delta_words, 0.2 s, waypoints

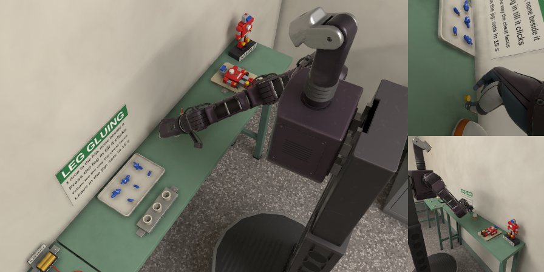R -121 1188 853, -5 89 46, -99 1 -14, 17, tips 13 18 104, 13 60 106, 6 37 62, -9 34 55, -18 33 50. Base. Camera 1228, 0 81 58, 100 0 0

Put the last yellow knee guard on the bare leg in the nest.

R right 1 down 3 tipaway 0 open 1t500500500i500500500m500500500l500500500 B500500500
